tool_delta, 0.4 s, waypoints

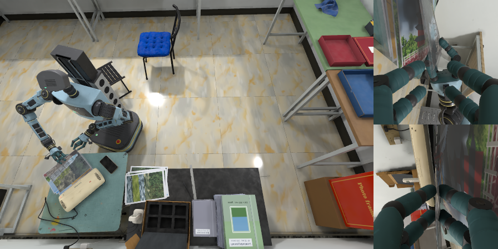R -1046 1405 343, 70 21 -69, -7 97 22, 0, tips 19 -6 132, 19 9 133, -19 8 133, -19 -7 132. L -968 1391 457, -65 17 -74, -11 -98 -13, 26, tips 19 21 131, 19 -21 131, -19 -20 131, -19 20 131. Base. Camera 1462, -2 90 43, 100 2 0

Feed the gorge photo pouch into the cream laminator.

R500500500t500528481i500459469m500461470r500537471 L500496477500500500499t500500500i500500500m500500500r500500500
